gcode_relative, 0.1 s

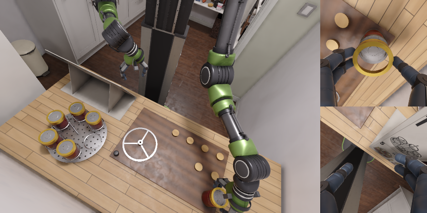R 185 -69 230, 0 -1 -100, 53 -85 0, 77, tips 0 -48 146, 12 46 147, -12 46 147. L 590 447 140, 0 0 -100, 96 26 0, 65, tips 0 41 145, 12 -40 146, -12 -41 146. Base. Camera 703 122 800, -56 -2 -83, -26 95 15

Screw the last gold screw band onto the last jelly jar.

T2 G91 G1 X-0.1 Y0.4 Z-3.3 A0.0 B0.0 C0.0 S50.3
